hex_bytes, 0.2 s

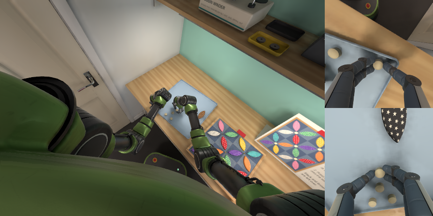R 119 859 436, 0 100 0, 63 0 -78, 17, tips 0 -17 146, 12 17 147, -12 17 147. L -51 859 458, 0 100 0, -88 0 47, 17, tips 0 17 145, 12 -16 147, -12 -17 147. Base. Camera 882, 0 89 46, 100 0 0

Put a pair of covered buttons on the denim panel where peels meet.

7FF7FE7F1800800800FEE8008897CE80078E7E68007937E87FE8007F3800800800FF28007777CD8008687D980086F7DB800800800
